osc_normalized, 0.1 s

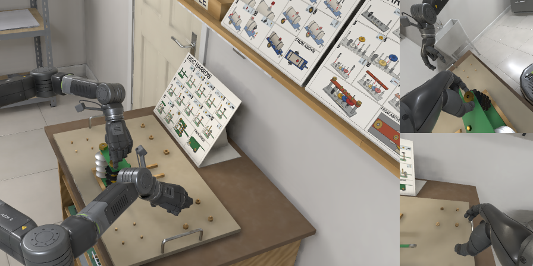R 563 -304 162, 14 40 -91, 94 -34 0, 69, tips 15 5 124, 24 89 125, 6 89 125, -10 41 66, -21 39 60. L 485 -54 154, 0 1 -100, 11 99 1, 14, tips 16 -27 125, 16 -66 125, 7 -45 63, -10 -43 56, -22 -41 51. Base. Camera 64 -1255 1157, 43 71 -56, 88 -46 9

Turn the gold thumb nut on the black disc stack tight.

[0.000, 0.000, 0.000, 0.000, 0.000, 0.000, -0.45, 0.000, 0.000, 0.000, 0.000, 0.000, 0.000, 0.000, 0.000, 0.000, 0.000, 0.000, 0.000, 0.000, 0.000, 0.000, 0.000, 0.002, -0.002, -0.001, -0.004, 0.270, 0.67, 0.000, 0.015, 0.002, 0.000, -0.014, 0.001, 0.000, 0.000, 0.000, 0.000, 0.000, 0.000, 0.000, 0.000, 0.000, 0.000, 0.000, 0.000]
